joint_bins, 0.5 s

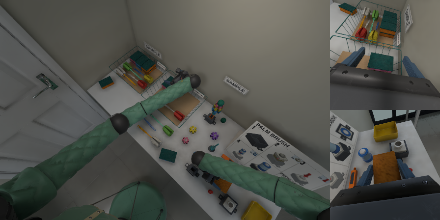R joints 90 45 -139 119 69 -104 7, 504 -415 91, -20 -80 -56, -97 24 0, 66. L joints 52 1 -46 56 -22 -107 -85, 995 116 162, 26 80 -54, 95 -31 0, 107. Torso joints 792. Base. Camera 399 -142 1040, 36 20 -91, 43 -90 -3

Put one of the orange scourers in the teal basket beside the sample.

128 127 129 128 129 128 129 129 128 128 128 127 128 129 128 247 128 128 128 128
